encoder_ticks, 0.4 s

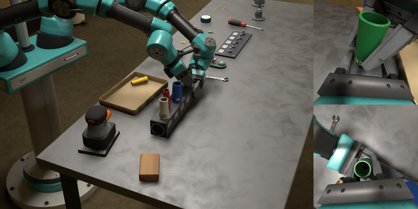R joints -22 70 54 -1 34 -32, 841 110 92, 36 45 -82, 78 -63 0, 30. L joints 5 73 43 60 67 68, 837 103 42, 22 -93 -29, -97 -23 0, 60. Camera 1610 -1049 872, -52 66 -54, 79 61 -2
1793,2842,2659,2042,2431,1685,30,2105,2876,2543,2726,2808,2823,60

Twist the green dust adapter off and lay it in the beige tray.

1771,2811,2794,1693,2310,2205,0,2106,2881,2543,2725,2805,2819,50
